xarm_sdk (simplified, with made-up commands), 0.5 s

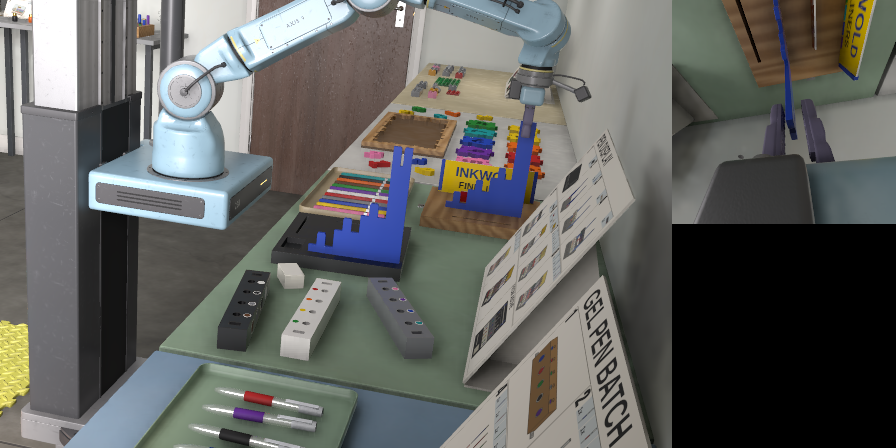R 722 34 196, 0 0 -100, -1 100 0, 18. Base. Camera 667 -1573 494, -17 93 -31, 97 21 9
arm.set_servo_cartesian([722.3, 34.4, 195.9, 179.9, -0.1, -179.6])
arm.set_gripper_position(212)
base.move(0.0, 0.0, 0.0)

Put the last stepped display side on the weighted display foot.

arm.set_servo_cartesian([722.8, 37.5, 182.0, 179.9, 0.0, -179.6])
arm.set_gripper_position(123)
base.move(0.0, -0.2, 0.0)
